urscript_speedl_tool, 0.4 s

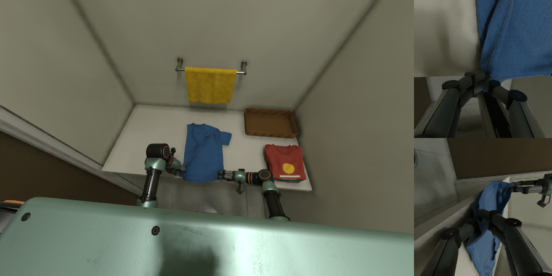R 71 752 237, -87 44 20, -43 -90 10, 0, tips 0 -6 146, 12 1 146, -12 6 148. L -147 726 251, 20 98 -2, 97 -21 -9, 0, tips 0 6 145, 12 -4 146, -12 -5 147. Base. Head 5 57. Camera 790, 0 84 54, 100 0 0

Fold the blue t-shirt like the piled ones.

speedl(in_tool([0.000, 0.000, 0.000, 0.00, 0.00, 0.00]), a=5) # right
rq_move(255) # right
set_thumb([0.000, 0.000, 0.000]) # right
set_index([0.000, 0.000, 0.000]) # right
set_middle([0.000, 0.000, 0.000]) # right
speedl(in_tool([-0.003, 0.041, 0.010, -0.25, 0.03, -0.10]), a=5) # left
rq_move(255) # left
set_thumb([0.000, 0.000, 0.000]) # left
set_index([0.000, 0.000, 0.000]) # left
set_middle([0.000, 0.000, 0.000]) # left
set_base([0.000, 0.000, 0.000])
set_head([0.00, 0.00])
